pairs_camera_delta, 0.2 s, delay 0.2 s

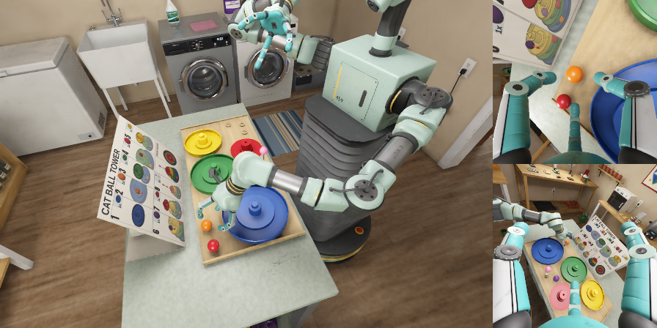R 48 -342 702, -40 87 -28, -85 -24 47, 142, tips 0 -82 147, 71 41 147, -71 41 147. L -105 168 772, -47 67 57, 25 -52 82, 66, tips 0 41 146, 35 -20 147, -35 -20 147. Camera 759, -5 -67 -74

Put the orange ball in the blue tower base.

R: position x=+0 y=+0 z=+0 rotation rx=+0.0 ry=-0.1 rz=+0.0 | L: position x=-7 y=+8 z=+8 grip=-5 thumb thumb_x=+0 thumb_y=-4 thumb_z=+0 index index_x=-5 index_y=+2 index_z=-1 middle middle_x=+5 middle_y=+3 middle_z=-1
